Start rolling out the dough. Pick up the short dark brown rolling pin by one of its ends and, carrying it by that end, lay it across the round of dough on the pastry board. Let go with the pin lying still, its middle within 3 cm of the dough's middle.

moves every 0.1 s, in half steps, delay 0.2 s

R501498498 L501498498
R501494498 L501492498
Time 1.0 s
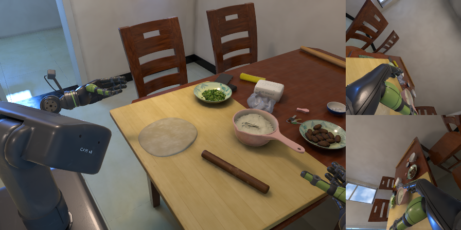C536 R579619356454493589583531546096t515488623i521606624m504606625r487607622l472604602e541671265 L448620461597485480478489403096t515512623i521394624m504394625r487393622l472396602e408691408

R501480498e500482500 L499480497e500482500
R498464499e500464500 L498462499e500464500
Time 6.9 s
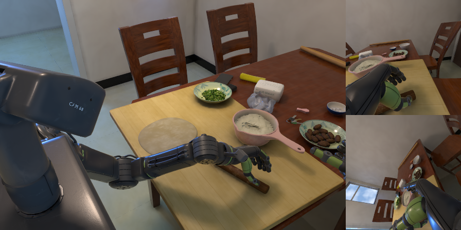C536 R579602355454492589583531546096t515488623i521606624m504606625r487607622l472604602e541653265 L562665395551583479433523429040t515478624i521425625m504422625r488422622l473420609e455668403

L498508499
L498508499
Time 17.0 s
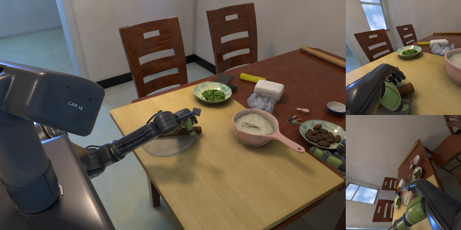C536 R579602356454492589583531546096t515488623i521606624m504606625r487607622l472604602e541653265 L517671463549585520503522402060t515490625i521416626m504416625r487415622l472412609e425669416

L477426492r500499500
L466416487
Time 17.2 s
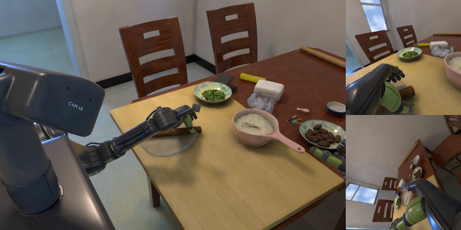C536 R579602356454492589583531546096t515488623i521606624m504606625r487607622l472604602e541654265 L516666463549584520503522402069t515495624i521411626m504411625r487411622l472409608e426668417

L464422483
L464436483e499478522
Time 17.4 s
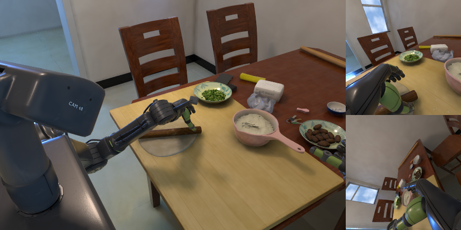C536 R579602356454492589583531546096t515488623i521606624m504606625r487607622l472604602e541654265 L512655462550584520503522402070t515496624i521411626m504411625r487410622l472409608e427665421

L468452488
L474466490
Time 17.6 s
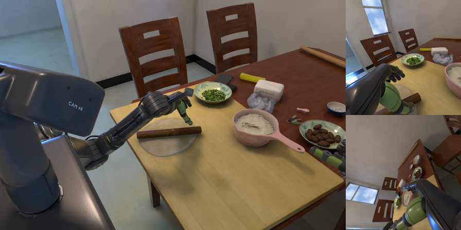C536 R579602356454492589583531546096t515488623i521606624m504606625r487607622l472604602e541653265 L510649460550584520503522402070t515496624i521411626m504411625r487410622l472409608e427664421

L485482493
hold
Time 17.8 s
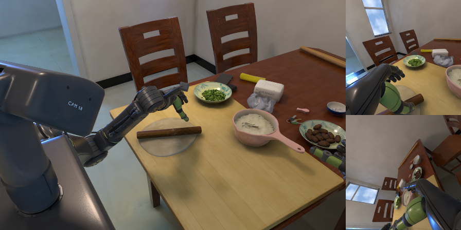C536 R579602356454493589583531546096t515488623i521606624m504606625r487607622l472604602e541653265 L506645459550584520503522402070t515496624i521411626m504411625r487410622l472409608e426662424

hold
hold
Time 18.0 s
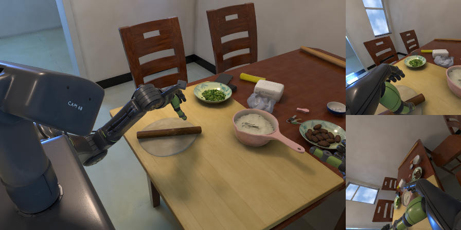C536 R579602356454493589583531546096t515488623i521606624m504606625r487607622l472604602e541653265 L505643459550584520503522402070t515496624i521411626m504411625r487410622l472409608e426661424

hold
hold
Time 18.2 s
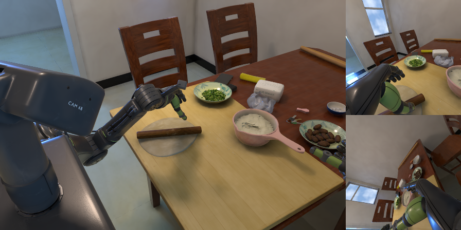C536 R579602356454493589583531546096t515488623i521606624m504606625r487607622l472604602e541653265 L505644459550584520503522402070t515496624i521411626m504411625r487410622l472409608e426661424

hold
hold
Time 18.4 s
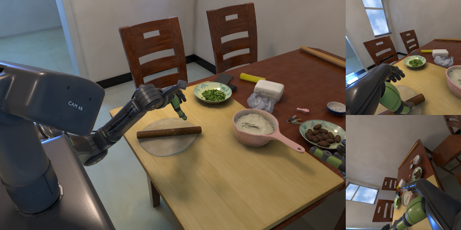C536 R579602356454492589583531546096t515488623i521606624m504606625r487607622l472604602e541653265 L505644459550584520503522402070t515496624i521411626m504411625r487410622l472409608e426661424

hold
hold
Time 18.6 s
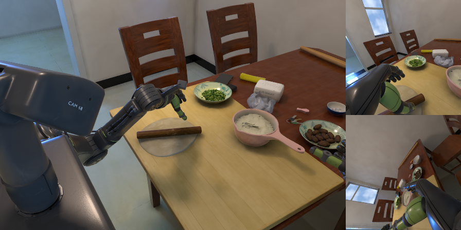C536 R579602356454492589583531546096t515488623i521606624m504606625r487607622l472604602e541653265 L505644459550584520503522402070t515496624i521411626m504411625r487410622l472409608e426661424

hold
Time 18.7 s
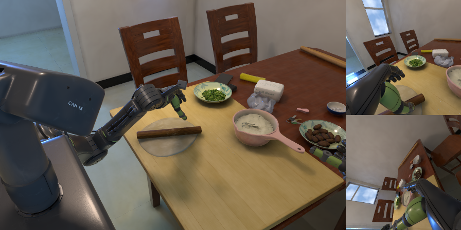C536 R579602356454492589583531546096t515488623i521606624m504606625r487607622l472604602e541653265 L505644459550584520503522402070t515496624i521411626m504411625r487410622l472409608e426661424

hold
L498498499
done
